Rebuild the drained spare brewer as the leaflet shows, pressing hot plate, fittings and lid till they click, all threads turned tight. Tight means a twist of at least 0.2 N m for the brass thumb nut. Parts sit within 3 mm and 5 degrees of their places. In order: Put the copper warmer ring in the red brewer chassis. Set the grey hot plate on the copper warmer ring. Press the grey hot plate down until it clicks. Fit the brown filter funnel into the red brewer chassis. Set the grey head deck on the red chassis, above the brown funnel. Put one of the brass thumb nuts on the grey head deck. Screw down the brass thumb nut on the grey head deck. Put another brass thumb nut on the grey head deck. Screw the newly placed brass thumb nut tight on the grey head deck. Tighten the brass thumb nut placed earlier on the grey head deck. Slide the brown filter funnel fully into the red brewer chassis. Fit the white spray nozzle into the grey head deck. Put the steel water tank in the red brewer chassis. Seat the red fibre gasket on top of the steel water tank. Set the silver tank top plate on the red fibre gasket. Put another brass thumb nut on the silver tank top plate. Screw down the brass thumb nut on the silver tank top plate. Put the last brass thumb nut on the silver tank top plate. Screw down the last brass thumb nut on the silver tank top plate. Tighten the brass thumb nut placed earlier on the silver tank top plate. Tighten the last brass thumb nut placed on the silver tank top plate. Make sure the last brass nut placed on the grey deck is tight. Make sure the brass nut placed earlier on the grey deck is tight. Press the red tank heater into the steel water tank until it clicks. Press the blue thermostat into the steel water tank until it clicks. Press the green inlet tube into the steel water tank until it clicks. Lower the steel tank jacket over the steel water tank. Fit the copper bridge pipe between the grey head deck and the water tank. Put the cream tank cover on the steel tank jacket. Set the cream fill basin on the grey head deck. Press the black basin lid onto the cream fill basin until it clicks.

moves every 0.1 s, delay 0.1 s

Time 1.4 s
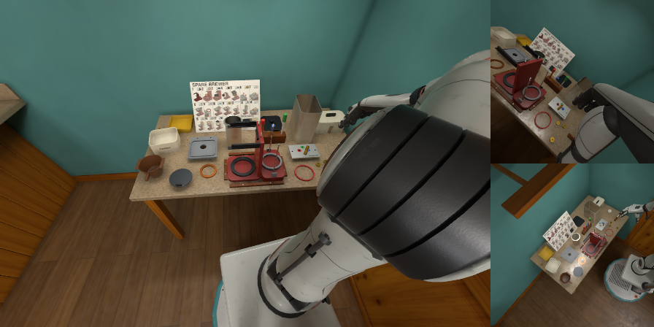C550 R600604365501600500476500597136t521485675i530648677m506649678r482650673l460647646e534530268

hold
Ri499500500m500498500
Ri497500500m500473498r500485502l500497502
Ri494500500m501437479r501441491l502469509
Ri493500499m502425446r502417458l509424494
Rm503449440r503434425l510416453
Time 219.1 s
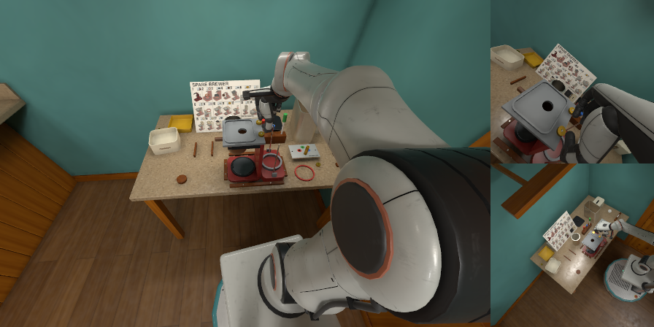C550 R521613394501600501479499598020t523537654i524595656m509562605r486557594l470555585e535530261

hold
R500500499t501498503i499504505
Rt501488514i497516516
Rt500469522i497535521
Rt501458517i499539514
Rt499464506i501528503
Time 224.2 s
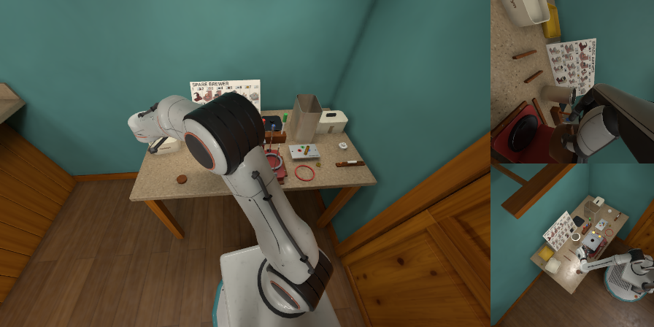C550 R469636400576564506492500600018t522539677i523594678m508562605r486557594l470555585e496546302

R502499499m499500500
hold
hold
Rt500504500i500499500
Rt499505500i500498500
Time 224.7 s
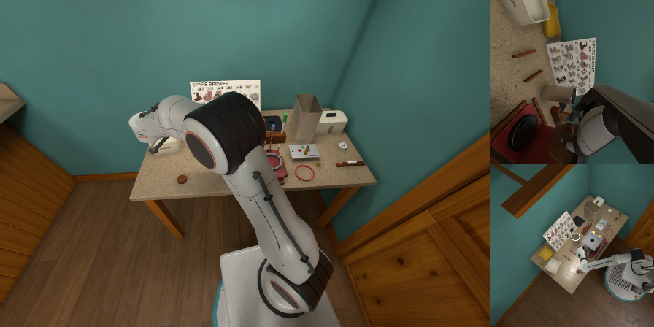C550 R469636400576564506492500600018t522539677i523594678m507562605r486557594l470555585e497546302

Rt499505500i500498500
Rt500504500i501497500m499500500
Rt500504500
Rt500504500
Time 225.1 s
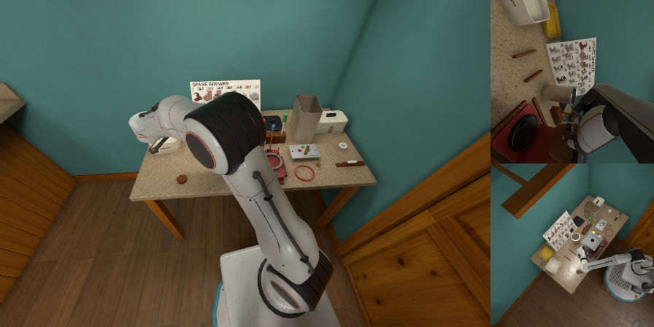C550 R469636400576564506492500600010t521545677i524591678m507562605r486557594l470555585e497546302

Rt500504500i500498500
Rt500504500m499500501
Rt500504500i500498500
Rt500504500i501497500
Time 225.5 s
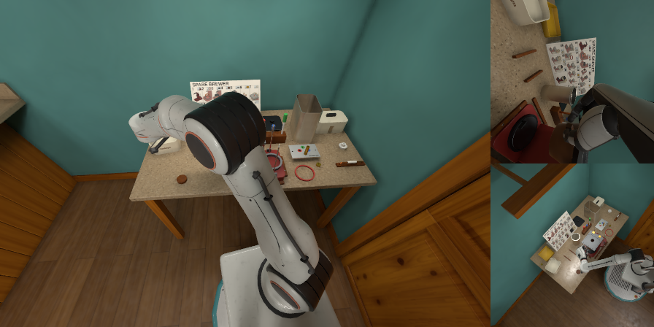C550 R469636400576564506492500600004t521550677i525590678m506562605r486557594l470555585e497546302

Rt500504500m499500500
Rt500504500i501496500
Rt500505500i500496500
Rt500502499i498499499m501500500
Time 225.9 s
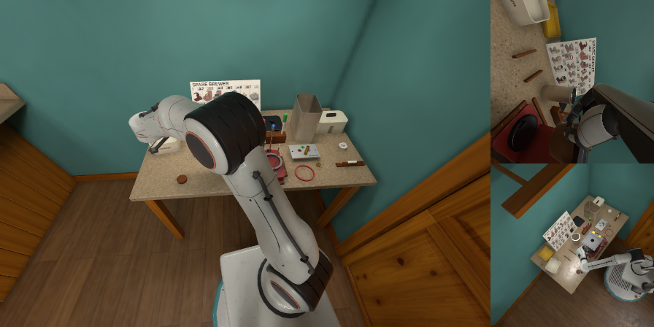C550 R469636400576564506492500600000t522554677i526587679m505561605r486557594l470555585e497546302

Rt500505498i498495498m502500498r500500498l500501498
Rt501508497i499492497m502499495r500500496l501500496
Rt501509497i500491497m501500495r500500496l501501496
Rm501500495r500500496l501501496
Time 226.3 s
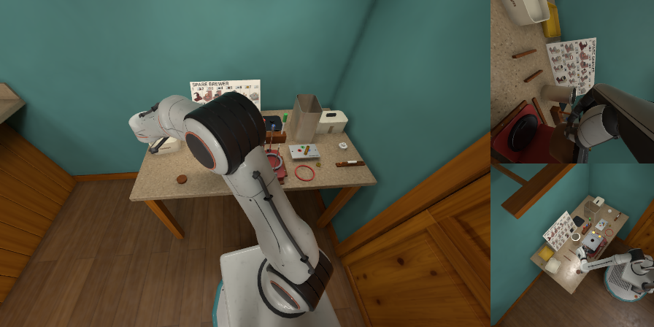C550 R469636400576564506492500600000t521555676i524586678m507561602r486557591l470556582e497546302

Ri500492498m501500496r500500496l501501496
Rm501500496r500501496
Rm500500496r500501496l500501497
Ri500492497m501500496r500501496l500501497
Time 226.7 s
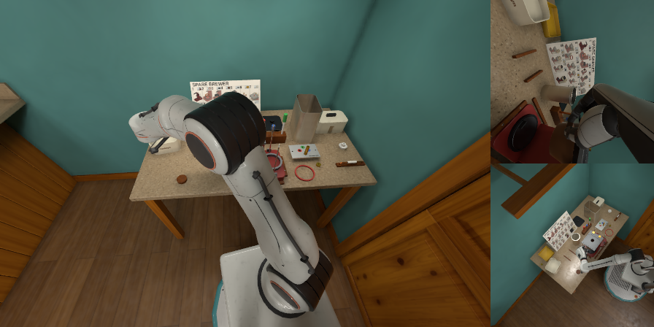C550 R469636400576564506492500600000t521556676i524586678m509561596r486557586l470557577e497546302

R503499500m501500496r500501496l500501497
R505499500m501501496l500501497
R507499500m500501497r499502498
R508499499
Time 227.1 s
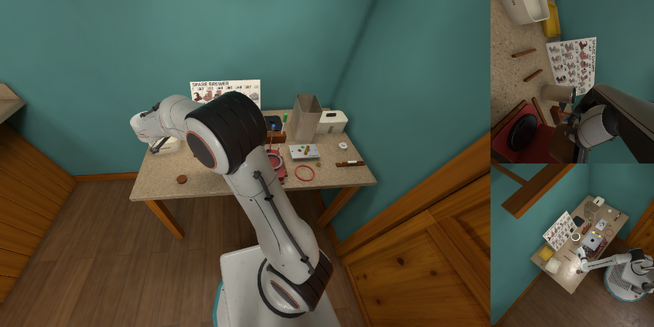C550 R470636400576564506492500600000t520556676i523586677m510562591r486558581l469559573e497546302

R509499499m500502498r499502499l500501499
R509499500
R509499500
R508499500
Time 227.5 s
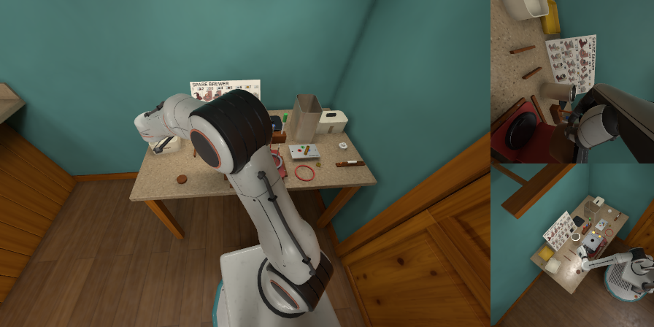C550 R474636400576564506492500600000t520556676i523586677m510564589r486560580l469560572e499545301

R506498500
R505498500
R503499499t501508497i501491498r500501499
hold
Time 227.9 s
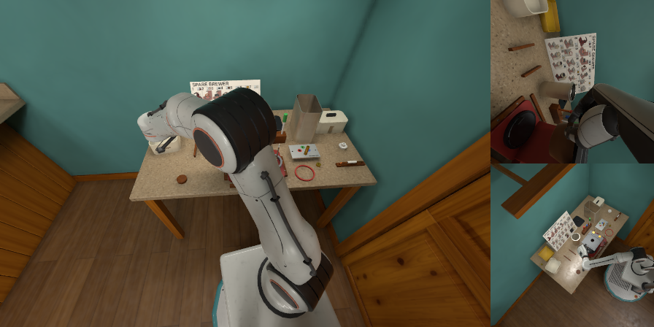C550 R476636400576564506492500600000t520556676i523586677m510564589r486560580l469560572e500544301

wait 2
Rt500506498i500495498
Rt500501500i500499500
Rt500499500i500501500
Rt500499500i500501500
Rt501498500i500502500
Rt501498500i500503500
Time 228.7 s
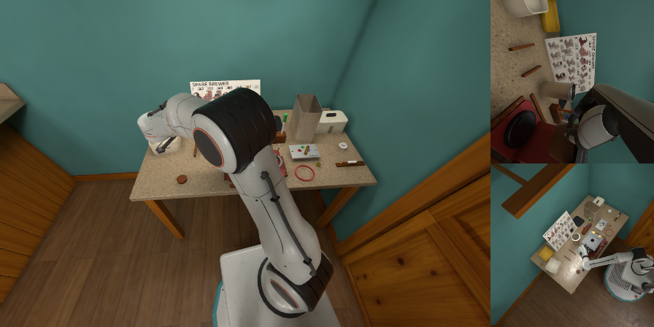C550 R476636400576564506492500600002t519553676i523588678m510564588r486561579l469560572e500544301

Rt501490500i500507500m500500503r500499502l500499502
Rt501487500i499507500m500495506r500495505l501496504
Ri499504500m499497510r500497508l500498506
Ri499500500m499498510r500499505l501497505
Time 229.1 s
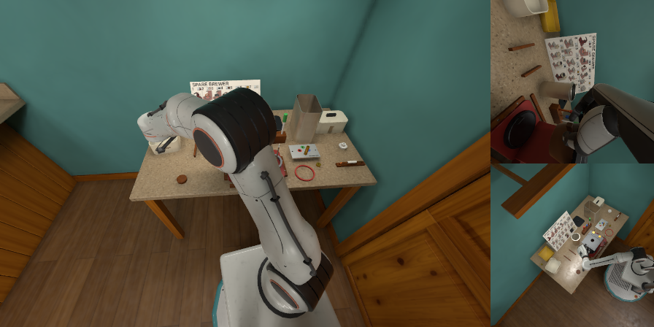C550 R476636400576564506492500600015t521542676i522595678m510561593r486557583l469557575e500544301

Rm500501507r500500503l501499507
Rm500502505r500500503l501499506
Rm500501503r500500503l500501504
Rm500501503r500500503l501500502
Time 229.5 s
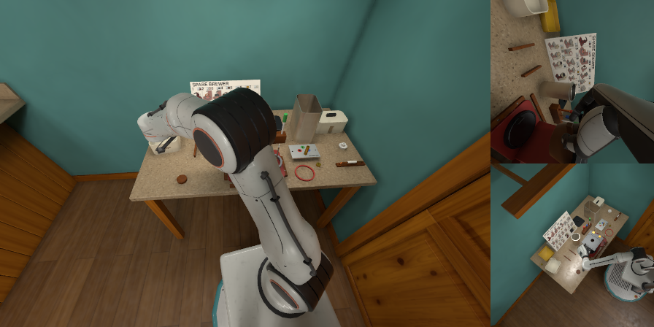C550 R476636400576564506492500600018t521539676i522595678m509562603r486557589l469555583e500544301

R501499499r500500503
R497498499r500500503
R490496499
R481493498
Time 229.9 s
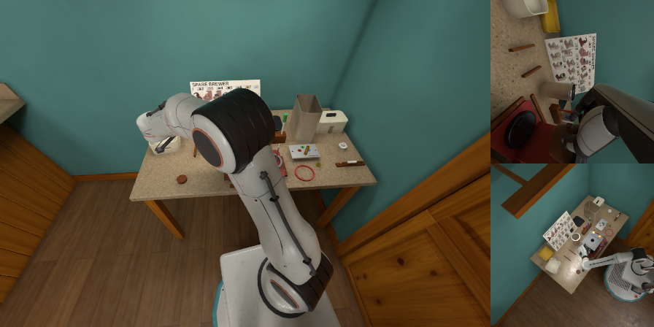C550 R474636400576564506493499600018t521539676i522595678m509562605r486557593l470555585e500544301

R474489497
R468483496
R468479497
R475482497
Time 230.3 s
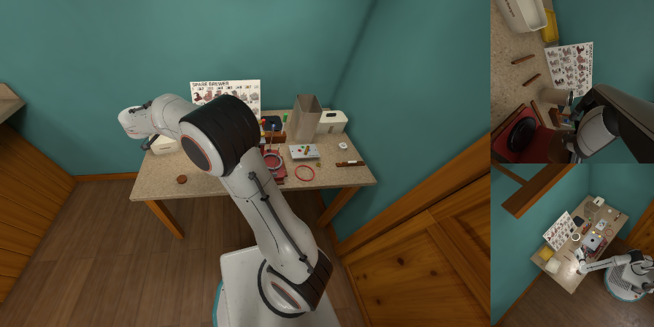C550 R462630399576564506492499600018t521539676i522595678m509562605r486557593l470555585e495547302

R485488498
R494494499
hold
hold
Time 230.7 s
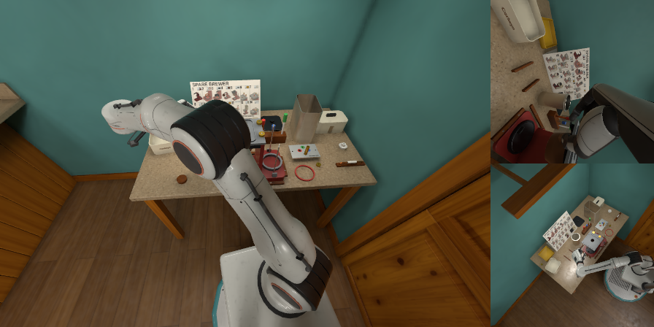C550 R456626399576564506492500600018t521539676i522595678m509562605r486557593l470555585e491549302

hold
R505497504500501501500t501497500i500501500
R511494510500502502500
R519489518500504503500t500498500
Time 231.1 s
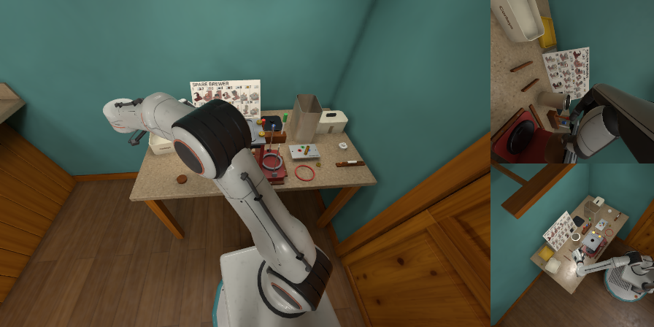C550 R457626400576565505493500600020t521538676i522595678m509562605r486557593l470555585e491549303

R526485525501506505500
R533482532501507507500
R538481536500507507500
R541480536500508507500
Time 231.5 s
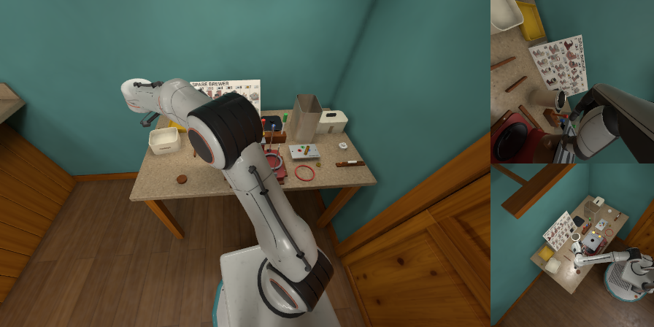C550 R468620412571571499503499600021t521537676i522596678m509562605r486557593l470555585e496549307

R543480535501508507500
R544480533502508507500
R546482532502508507500
R548487531502508507500
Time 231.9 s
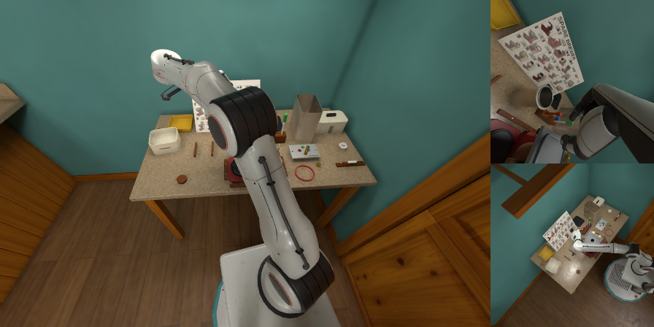C550 R486612426562578490515500599021t521537676i522596678m509562605r486557593l470555585e503550313

R549492529503508506500
R550495527503508506500
R551497525503508506500
R553498523503508506500
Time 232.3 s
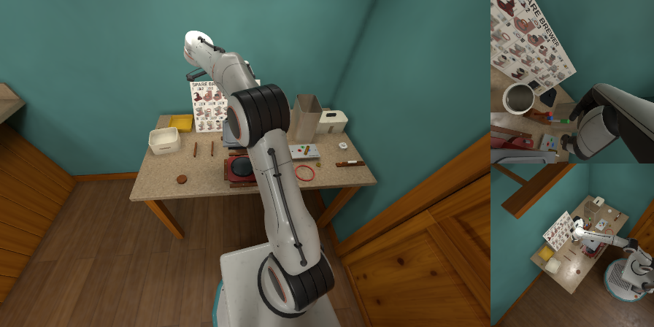C550 R507609439552584485528500596021t521537676i522596678m509562605r486557593l470555585e510552321

R554499521503508506500
R555498520503507506500
R554497518504507506500
R556498515504508506500
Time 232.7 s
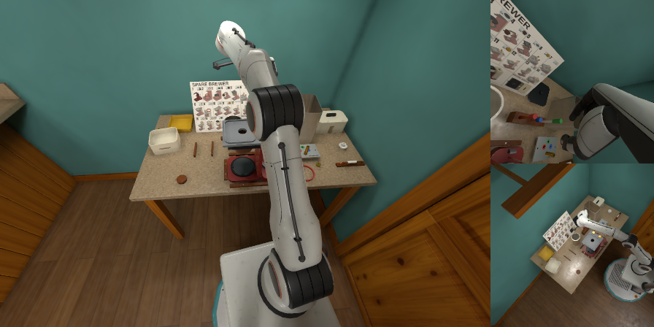C550 R529609448542589482539500592021t521537676i522596678m509562605r486557593l470555585e518554327

R556499513504508506500
R557499511504508505500
R557499509504507505500
R556498507504507505500
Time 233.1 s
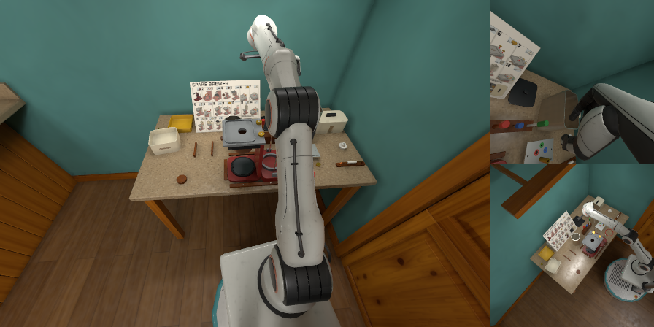C550 R553609454531593482550500587021t521537676i522596678m509562605r486557593l470555585e528557332

R557498505505508505500
R557499503505508505500
R557500501504507505500
R554505499504507504500
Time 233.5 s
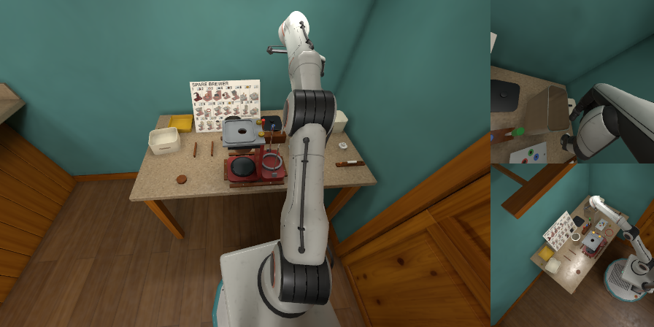C550 R577609457521596484560500580021t521537676i522596678m509562605r486557593l470555585e539561335

R551512498504507503500
R547521496504506503500
R544529495504506503500
R541534493504505503500
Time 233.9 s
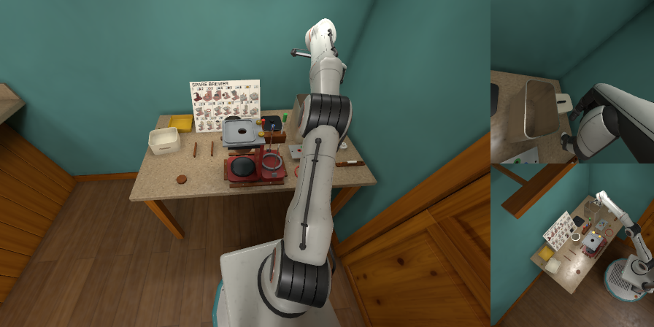C550 R599617456514598487567501574021t521537676i522596678m509562605r486557593l470555585e549564336

R540538493504505502500
R539539492504505502500
R538539491504505502500
R539539489504506502500
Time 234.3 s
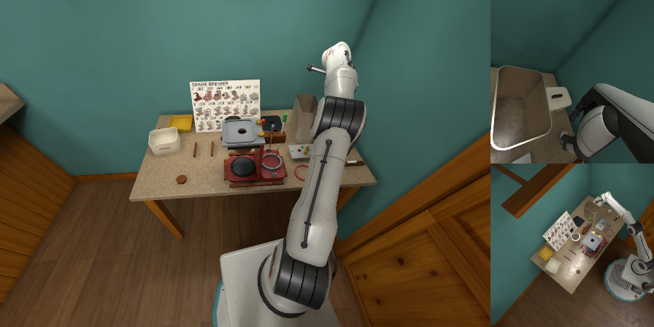C550 R616633454508599491573501569021t521537676i522596678m509562605r486557593l470555585e556565335

R539539489504506502500
R538539488504505502500
R537538487504505502500
R536538486504505502500
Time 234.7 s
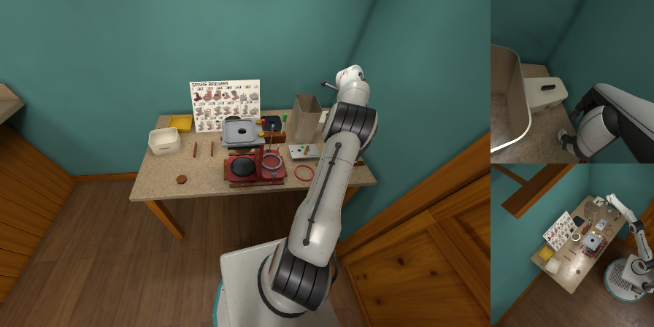C550 R633651450504600495578500563021t521537676i522596678m509562605r486557593l470555585e565570335

R534539487504505502500
R528537489503504501500
R520532492502503500500
R511523496502501500500
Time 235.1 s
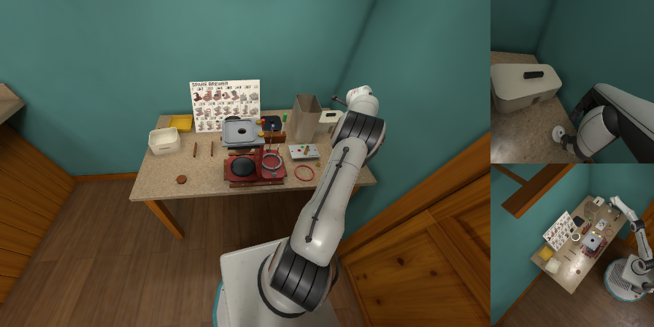C550 R647667445500600499582501557021t521537676i522596678m509562605r486557593l470555585e573576336

R504515498
R501506498
hold
R499499499
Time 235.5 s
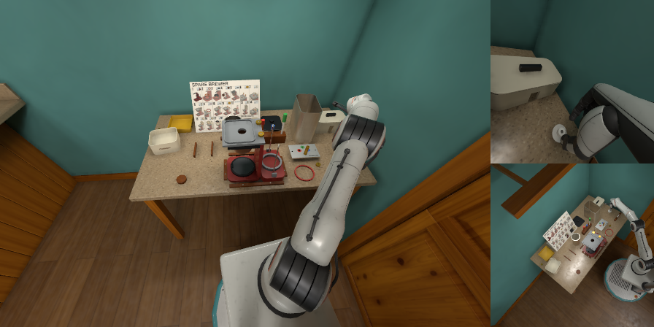C550 R649673445500600500582500557021t521537676i522596678m509562605r486557593l470555585e575579336

hold
hold
hold
R498498499
R498498498
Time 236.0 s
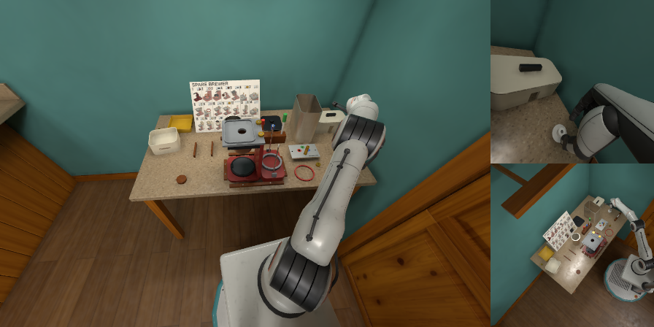C550 R649673445500600500582500557021t521537676i522596678m509562605r486557593l470555585e575579336

R498498498
hold
hold
R500505499
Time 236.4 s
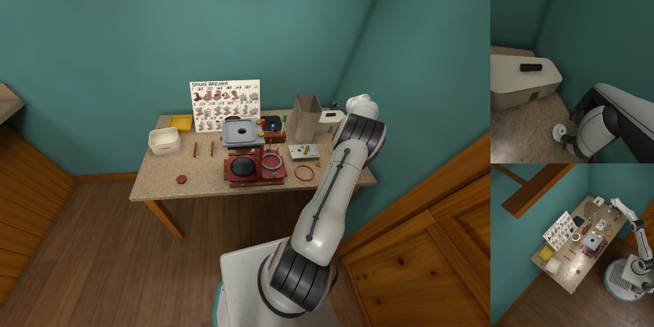C550 R649673445500600500582500557021t521537676i522596678m509562605r486557593l470555585e575578336

R500512499
R500518499500501499500
R500518499500501499500
R500516498
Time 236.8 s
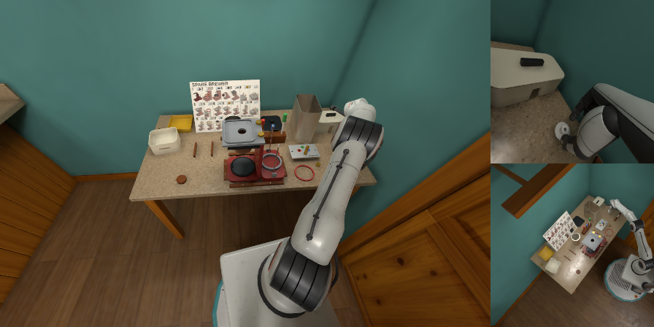C550 R649679445500600500583500556021t521537676i522596678m509562605r486557593l470555585e575581337

R500513498
R500508499
R499505499
hold
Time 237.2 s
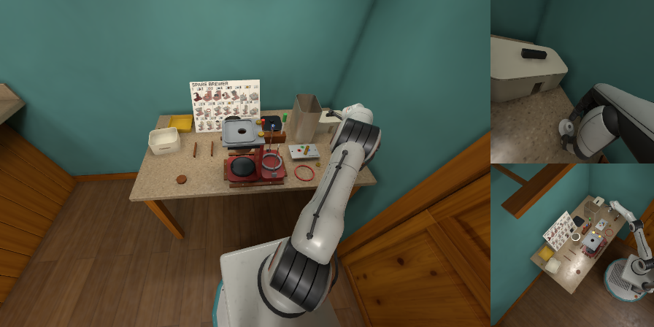C550 R649685445500600500583500556021t521537676i522596678m509562605r486557593l470555585e576584338

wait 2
Rt500502500i500499500
Rt500504500i500496500
Rt500504500
Rt500504500i500496500
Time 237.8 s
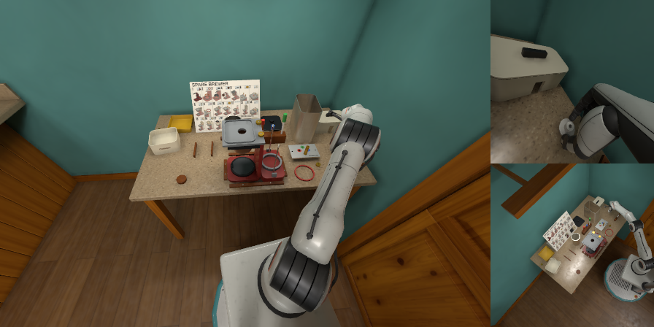C550 R649685445500600500583500556019t521538676i522594678m509562605r486557593l470555585e576584338

Rt500503500i500496500
Rt500503500i500496500
Rt500503500i500496500
Rt500503500i500496500
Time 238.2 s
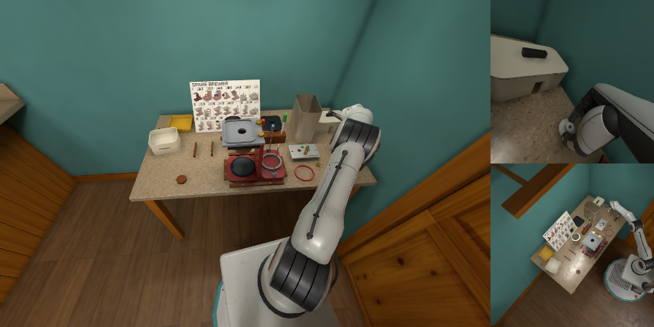C550 R649685445500600500583500556012t522543676i522589678m509562605r486557593l470555585e576584338

Rt499503500i500495500
Rt500502499i500497499
Rt500507498i501492497m500500497r500500497l500501497
Rt501513496i502487495m500499495r500500496l501500496
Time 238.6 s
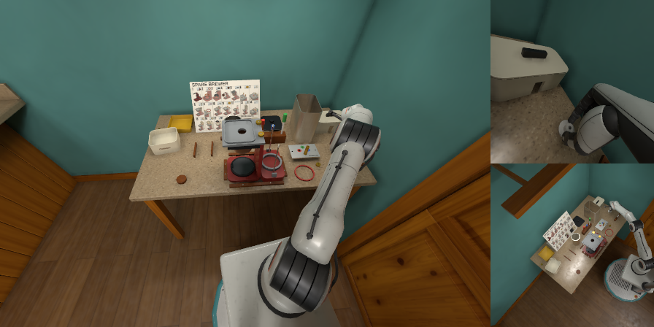C550 R649685445501600500583500556010t521544676i522587678m509562605r486557593l470555584e576584338

Rt501514496i502486495m500500495r500500496l501501496
Rm500500495r500500496l501501496
Rt501510497i501491497m500500496r500500496
Rt501506499i501494499m500500496r500501496l500501497
